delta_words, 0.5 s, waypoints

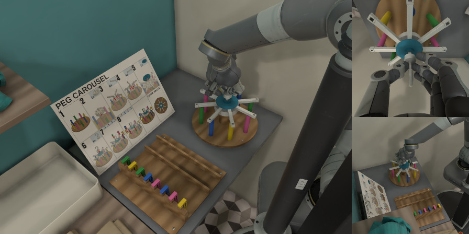R 167 668 800, 25 89 38, -76 -7 65, 3, tips 0 -15 176, 30 22 178, 0 12 175, -30 22 178. Base. Camera 847, -3 71 70, 100 4 0

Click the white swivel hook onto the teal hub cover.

R down 10 cw 1 close 3t500508497i500501500m500490496r500500500 B500500500
